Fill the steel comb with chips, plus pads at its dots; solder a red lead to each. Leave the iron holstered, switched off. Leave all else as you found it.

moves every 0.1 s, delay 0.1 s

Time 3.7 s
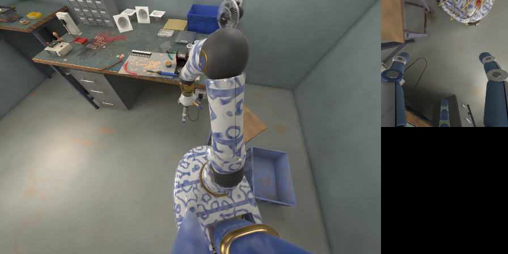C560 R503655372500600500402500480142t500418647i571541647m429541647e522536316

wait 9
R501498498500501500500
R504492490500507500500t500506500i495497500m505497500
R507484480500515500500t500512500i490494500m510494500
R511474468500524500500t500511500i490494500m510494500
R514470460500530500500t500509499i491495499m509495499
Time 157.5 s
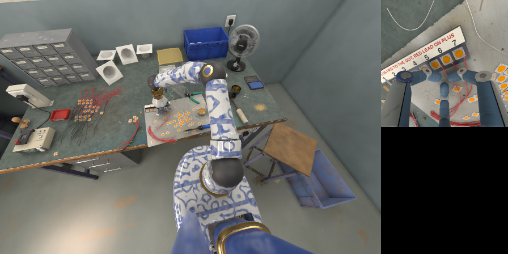C561 R452677378496600500567502426014t500485633i513508633m487507632e520580347

R493501503498501509500
R496502501498501506500
R499503500
R500505500
R500505500
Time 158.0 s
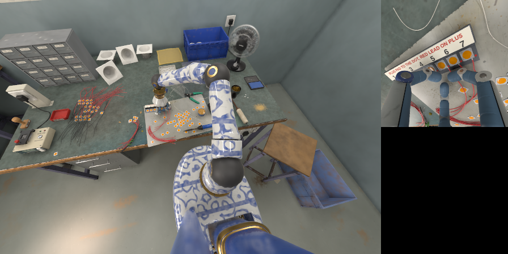C561 R450678379486599497566507425014t500485633i513508633m487507632e524583348

R499503500
R497500499
hold
hold
R500498500
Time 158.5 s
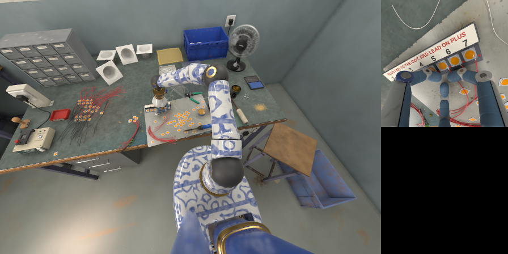C561 R449679379487599497566507425014t500485633i513508632m487507632e523583348

R501496500501500499500
R503496498502500493500
R505497496503500487500
R503498497502500489500
hold
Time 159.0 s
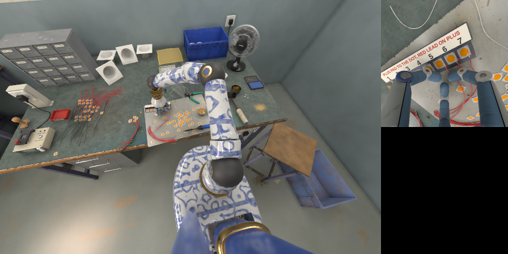C561 R450678378498600500566501425014t500485633i513508633m487507632e519581347

hold
hold
hold
R500496500
R501491498
R504485489
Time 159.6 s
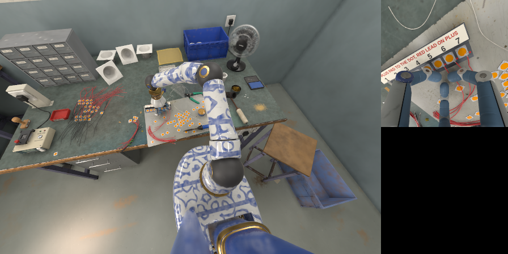C561 R451677378500600500566500425014t500485633i513508633m487507632e517580346

R508482477500501500500
R513487460500509500500
R517496448500518500500
R518501446499529500500e507469481
R517503452499537500500
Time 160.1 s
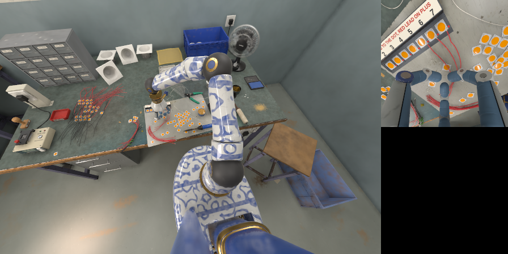C561 R455671366499600501560501420014t500485633i513508633m487507632e522567340

R514503460499542500500
R511503466498543500500
R509504473498542499500
R507505477499542499500
R506506479499542500500
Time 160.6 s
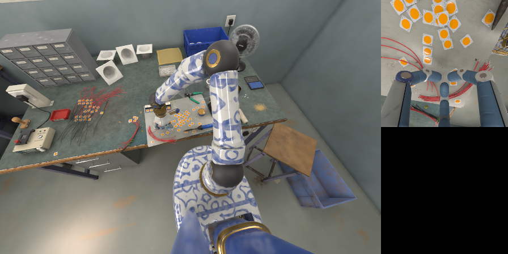C561 R462673343500600500488500401014t500485633i513508633m487507632e519554330

R506507482499541500500
R505507486500535500500
R503505490500526500500
R502502494500514500500
hold
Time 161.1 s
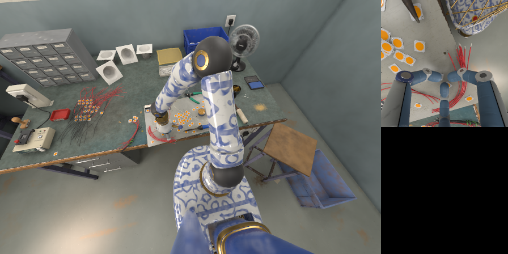C561 R465677334500600501431500428014t500485633i513508633m487507632e512549322

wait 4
R500500500
hold
hold
R506500497499501500500
R511501494
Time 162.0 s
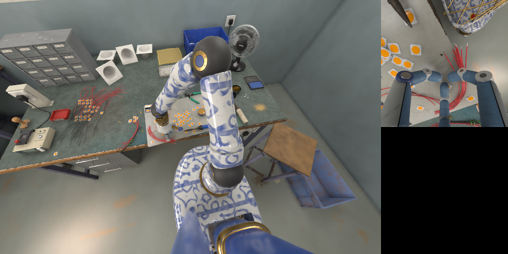C561 R465677334500600500428500431014t500485633i513508633m487507632e512549322

R513503493500501500500
R511504494
R507505496
R503505498
R501506500
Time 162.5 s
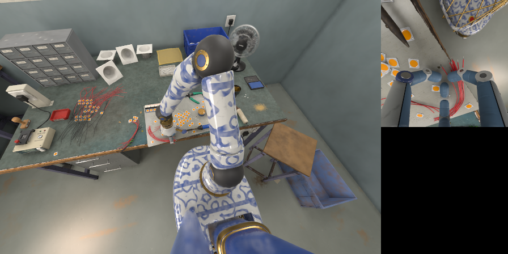C561 R470678331500600500427500432014t500485633i513508633m487507632e513547320

R500506500
R500504500
hold
Ri500500501
Rm500500501
Rt500502501i498499501m502499501
Rt500504501i497498501m504498501
Rt500504500
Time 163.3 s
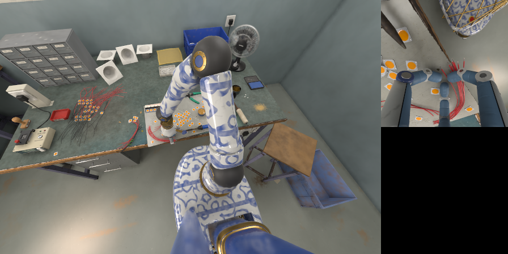C561 R470680331500600500427500432012t500486632i512507632m488507632e512548321

Rt500504500i496498501m504498500
Rt500504500i496498501m504498500
Rt500504501i500501501m504498501
Rt500504501i502501501m504498501
Rt500505500m504497500
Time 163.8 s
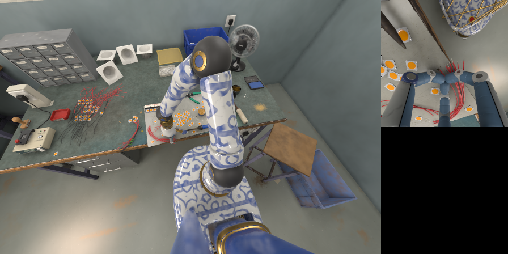C561 R470680331500600500427500432001t500493633i509505632m494504633e512548321

Rt500505500m504496500
Rt500506499m505496499
Rt500506499m505495499
hold
Rt500504497i497498498m504495496
Rt500506496i494497497m506494495
hold
R500500499
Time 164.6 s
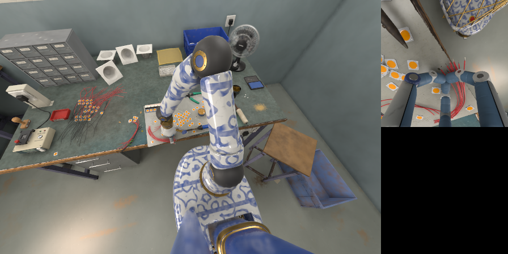C561 R470680331500600500427500432000t500495634i509505632m495506634e512548321

R500495500
R499490502m506493495
R499486505
R499490504
hold
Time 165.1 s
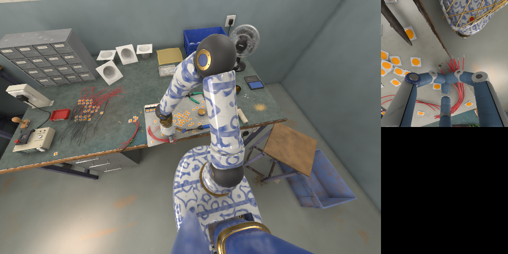C561 R470677332500600500427500432000t500495634i508505632m495506634e514546320

hold
hold
R510498503
R521494506
R533489509
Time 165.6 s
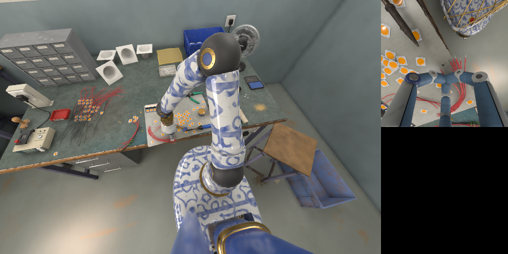C561 R472675333500600500427500432000t500495634i508505632m495506634e516546319

R538484511
R534477512500498500500
R525471514500494499500
R508467520500483499500
R494467526500472500500e520502501
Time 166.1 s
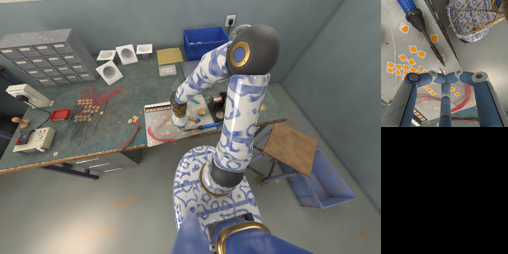C561 R488664339500600500431500427000t500495634i508505632m495506634e530539311

R485471528500464500500
R483477527500461500500
R481484523500459500500
R480490520500459500500t500506496
R475493517500459500500
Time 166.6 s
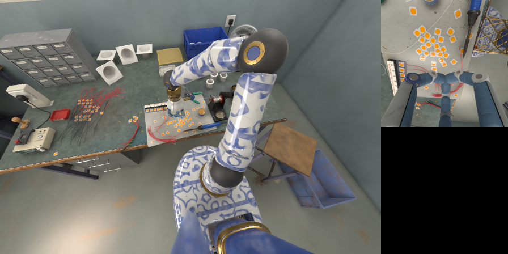C561 R481651352500600499490499400000t500495634i508505632m495506634e538543316

R471493515501459500500t500505496
R465493513501459500500
R461494514500460500500
R458496517500465500500t500503497i499499499m504494496
R460499519500473501500
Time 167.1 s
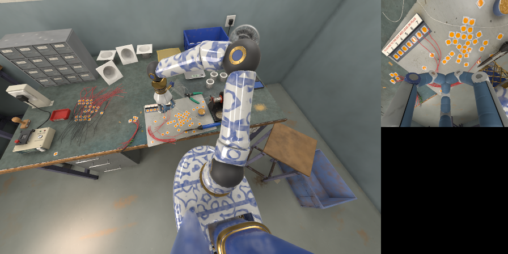C561 R463648361501600499559499419000t500495634i508505632m495506634e534554330

R468512520501484501500
R478528521m504495496
R485539518t500503497m504496496
R489544515
R493545515
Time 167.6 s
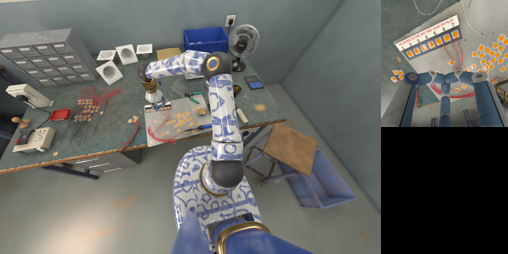C561 R451657370501600499574499433000t500494634i509504632m495505634e521568341

R495543516e490530513
R498536514
R500527510
R501515506
hold
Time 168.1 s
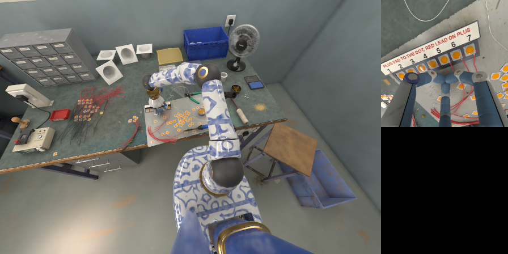C561 R448678377500600500574499432000t500494634i509504632m495505634e516582346

hold
Rt500503498m503497497
hold
Rt500502498
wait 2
R500495500t500501498m502498497
R501490499t500496499i501501500m498501498
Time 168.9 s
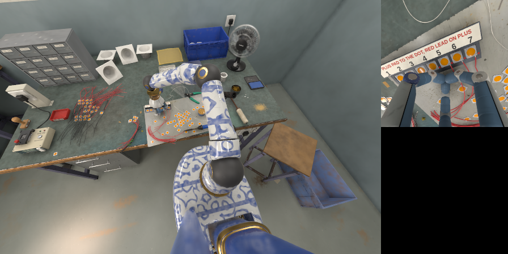C561 R448678377500600500574500432000t500494633i508504632m495505634e516582347

R506484491t500491499i504503501m493503499
R513481480500501500500t500491500m492504500
R521486464500507500500
R527494452499515500500t500498500
R528498448499527500500m499500500e518466481
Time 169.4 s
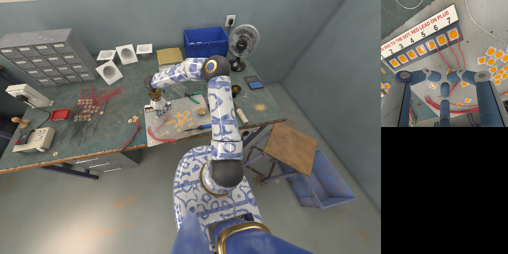C561 R454671367500600501569501428015t500484633i512507633m487509633e521573343

R526500450499536500500
R522501458499541500500m500499500
R520502466498543499500t500501500
R518503474498543499500m501499500
R516505479499543500500
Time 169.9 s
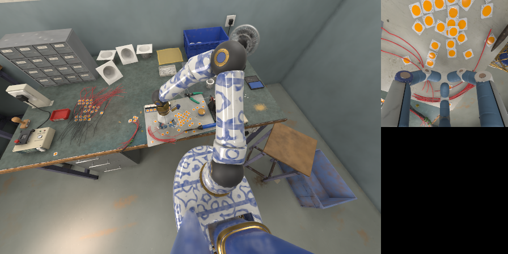C561 R466671345500600500509500400015t500484632i512507633m487508633e526556332

R516508483499542500500
R516511486499541500500
R514511490499535500500
R510508493500526499500
R505504496500514499500
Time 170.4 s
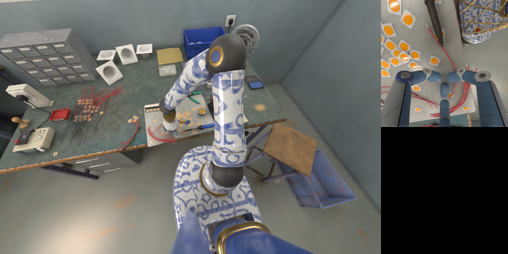C561 R474676337499600500443499418014t500485632i512507633m487508633e522549324

R501501499500505500500
hold
hold
hold
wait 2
R514502500500490500500
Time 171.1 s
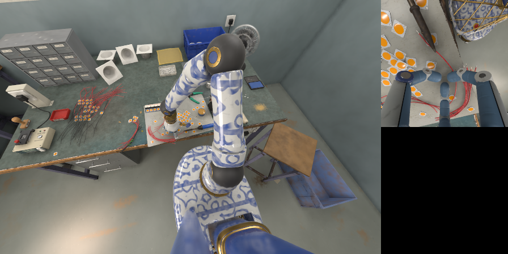C561 R475677337500600500437500422014t500485632i512507633m487508633e520548323

R526504500500482500500
R524504499500486500500
R512505499
R504505500
R502504500
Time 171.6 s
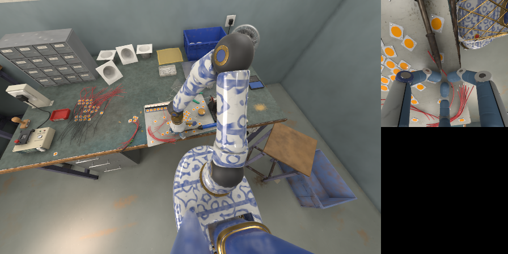C561 R483679337500600500451500413014t500485632i512507633m487508633e525548323

R500502500
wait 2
Ri501500500
Rt500502500i498499500m502498500
Rt500505500i496498500m504497500
Rm504497500
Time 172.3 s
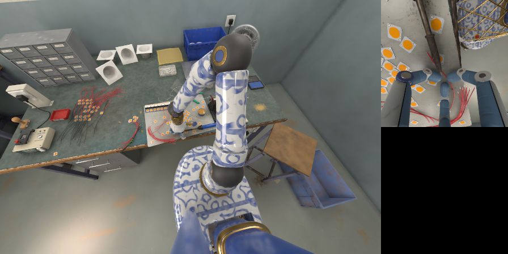C561 R483680337500600500451500413012t500486632i512507633m488507633e524548324

Rt500505500i496498500m504497500
Rt500504500i496497500m504498500
Rt500504500i496497500m504498500
Rt500505500i496497500m505498500
R501497500t500505500i495497500m505497500
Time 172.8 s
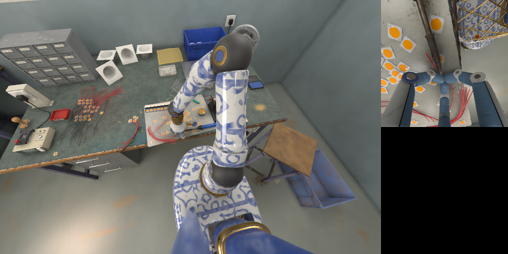C561 R483680337500600500451500413000t500492633i507504633m493504633e524548324

R500495501t500506499i494497499m506497499
R499495502t500507498i493496498m507496498
R497495505t500505496i494497495m506496495
R495494508t500507495i491495493m509494492
R494494509
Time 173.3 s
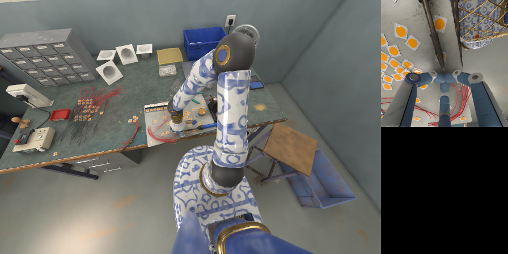C561 R483678338500600500451500413000t500494635i506504636m494504637e526547323

R497496506i491494493
Rt500507495
hold
hold
R498497507
R495492514500498500500
